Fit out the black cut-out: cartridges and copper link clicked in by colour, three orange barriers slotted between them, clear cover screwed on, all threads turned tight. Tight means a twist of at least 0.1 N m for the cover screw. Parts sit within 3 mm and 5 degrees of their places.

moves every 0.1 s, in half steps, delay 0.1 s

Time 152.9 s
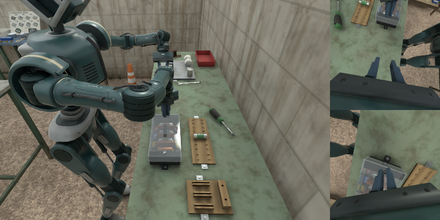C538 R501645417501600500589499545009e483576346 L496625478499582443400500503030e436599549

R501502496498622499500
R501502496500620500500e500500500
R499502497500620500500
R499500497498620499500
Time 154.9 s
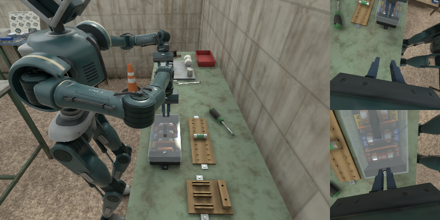C538 R501645417501600500400501498009e482581345 L496625478499582443400500503030e436599549

R499500502500500500508
hold
hold
R501500498500492500500
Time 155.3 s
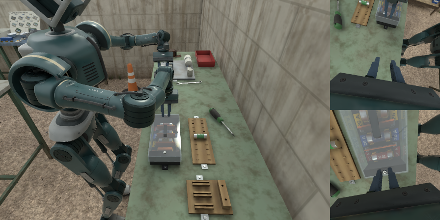C538 R500645417501600500400501498017e482581345 L496625478499582443400500503030e436599549

R501500498500452500500e501488498
R500500500500408500500
R500500500499384502500
R500502500499380502500
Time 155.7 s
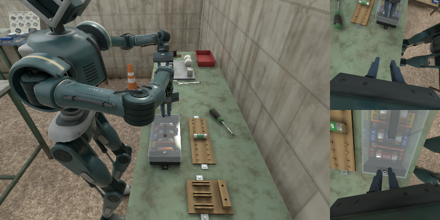C538 R500645417501600500410500456017e482580345 L496625478499582443400500503030e436599549

R501502498500380500500
R500502500500378500500
R500502500500380500500
R499502502500380500500
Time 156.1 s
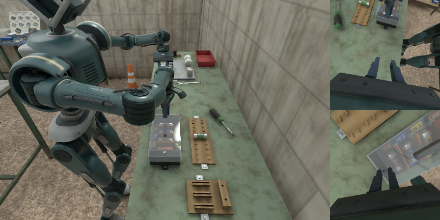C538 R501645417501600499474499403017e482579345 L496625478499582443400500503030e436599549

R498502499500380500500
R498502499499378502500
R499502497499378502500e501488503
R498502499500378500500
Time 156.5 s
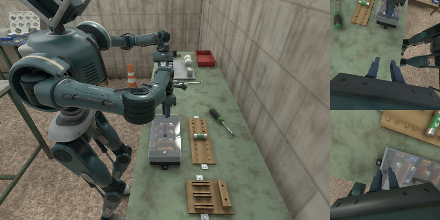C538 R501645417501600499556499417017e483578346 L496625478499582443400500503030e436599549

R498502499500378500500
R500502500500386500500
R501502498500416500500
R501502498500450500483
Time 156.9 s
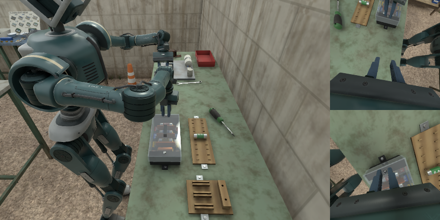C538 R501645417501600500599499485017e483577346 L496625478499582443400500503030e436599549

R499502497498478499500
hold
hold
R501502498500508500500
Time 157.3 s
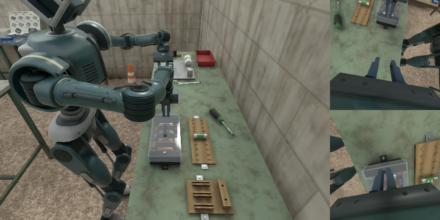C538 R501645417501600499600499500009e483577346 L496625478499582443400500503030e436599549

R501502498500550500500
R501502498500596500500
R501502498500622500500
R501502498500628500500
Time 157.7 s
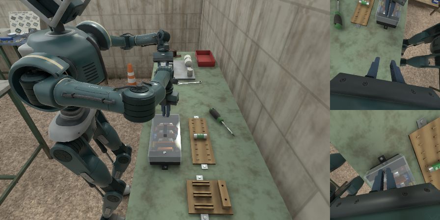C538 R501645417501600500591499458009e483577346 L496625478499582443400500503030e436599549

R501502498500628500500
R501500498500628500500e500500500
R500500500500630500500
R500500500498628499500
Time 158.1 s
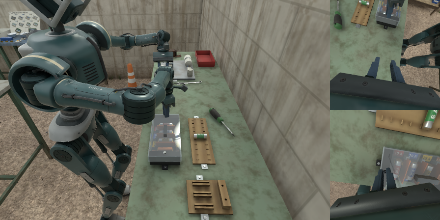C538 R501645417501600500524500403009e483578345 L496625478499582443400500503030e436599549

R500500500498626499500
R500500500500624500500
R500500500500626500500
R500500500500626500500e500502500
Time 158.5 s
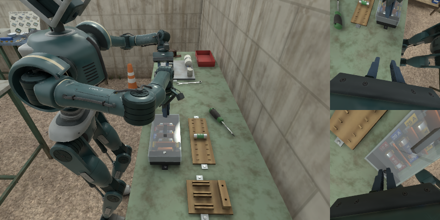C538 R501645417501600500439500420009e482579345 L496625478499582443400500503030e436599549

R500500500500624500500
R500500500500618500500
R500500500500578500500
R500500500500532500500
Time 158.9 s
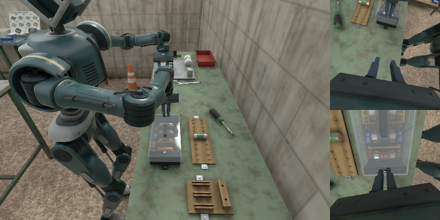C538 R501645417501600500400501492010e482580345 L496625478499582443400500503030e436599549

hold
hold
R500500500500500500510
R500500500500500500508
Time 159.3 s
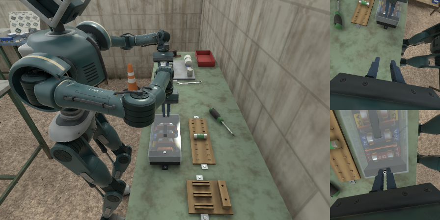C538 R501645417501600500400501498011e482581345 L496625478499582443400500503030e436599549

hold
hold
R500500500500492500500
R500502500500454500500
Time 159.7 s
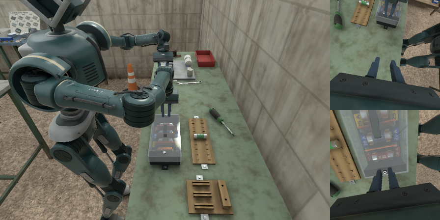C538 R501645417501600500400501497018e482581345 L496625478499582443400500503030e436599549

R500502500499410502500
R501502498499388502500
R500504500500382500500
R500504500500382500500
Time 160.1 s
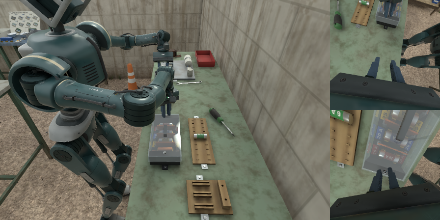C538 R501645417500600499420500440017e482580345 L496625478499582443400500503030e436599549

R497504501500382500500e501492503
R497504501499382502500
R496504500499382502500
R496504499499382502500
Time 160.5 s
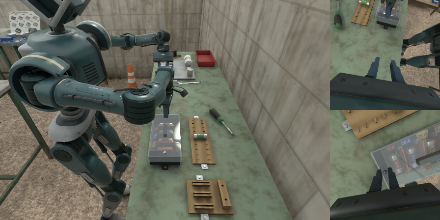C538 R501645417501600499491499400018e483579346 L496625478499582443400500503030e436599549

R499504497500380500500
R499504497499382502500
R497504497497386501500
R499504497497416501500
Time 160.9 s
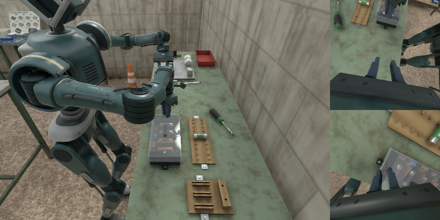C538 R501645417501600500568499426018e483578346 L496625478499582443400500503030e436599549

R499504497500450500483
R499504497500478500500
hold
hold
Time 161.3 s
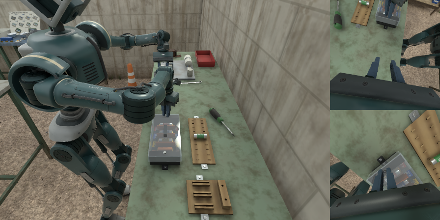C538 R501645417501600500588499452010e483578346 L496625478499582443400500503030e436599549

R499504497498508499500
R499504497498550499500e501496503
R499504497499594502500
R499504497500620500500
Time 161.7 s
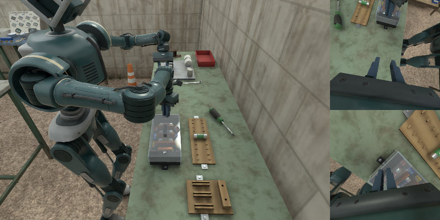C538 R501645417501600499576499435010e483577346 L496625478499582443400500503030e436599549

R500504500500626500500
R500504500500628500500
R502504501500628500500
R503504499498626499500e500500500
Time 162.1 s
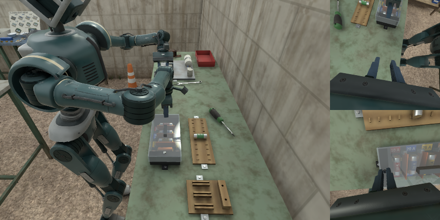C538 R500645417501600500500500400010e482579345 L496625478499582443400500503030e436599549

R503504499500628500500
R501504498500628500500
R501504498500626500500
R501504498499626502500
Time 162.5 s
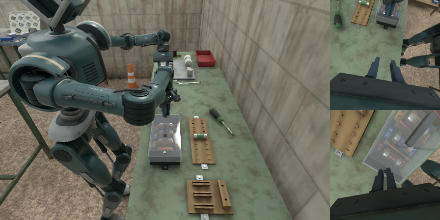C538 R501645417501600500424500435010e482579345 L496625478499582443400500503030e436599549

R500504500500620500500
R500504500500580500500
hold
hold
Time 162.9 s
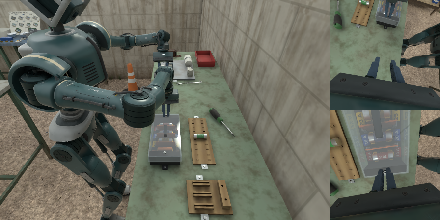C538 R501645417501600500400501496010e482581345 L496625478499582443400500503030e436599549

R500504500500504500500
hold
hold
R500504500500502500521
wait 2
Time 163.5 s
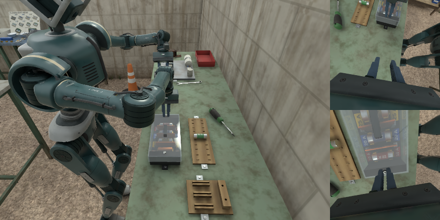C538 R501645417501600500400501497013e482581345 L496625478499582443400500503030e436599549

hold
R494500500499502502520
R496484500
R500460500
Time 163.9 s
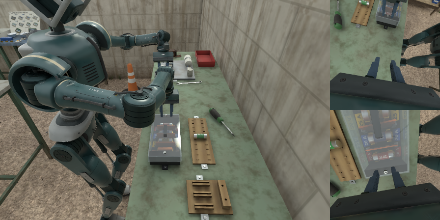C538 R501645417501600500400501497039e482581345 L496625478499582443400500503030e436599549

R502422501
R502400501
R502408501e499448497
R500438500500500500500e499462502
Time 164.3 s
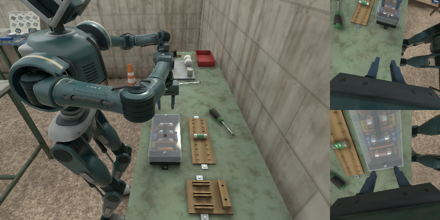C538 R500631417500600500400500498050e482574345 L496625478499582443400500503030e436599549

R500470500
hold
hold
hold
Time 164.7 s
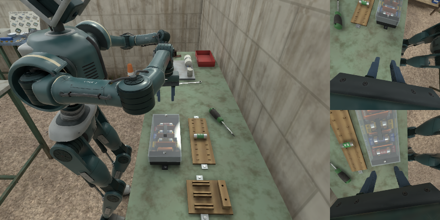C538 R500623417501600500400501498050e482569345 L496625478499582443400500503030e436599549

hold
hold
hold
hold
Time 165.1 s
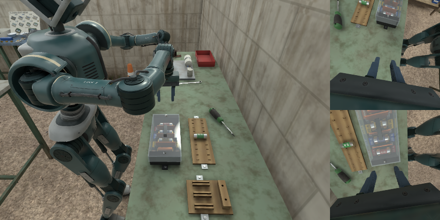C538 R500623417500600500400500498050e482569345 L496625478499582443400500503030e436599549

hold
hold
hold
hold
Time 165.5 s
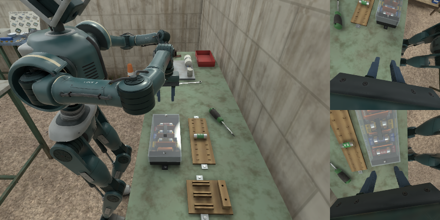C538 R500623417500600500400500498050e482569345 L496625478499582443400500503030e436599549

done
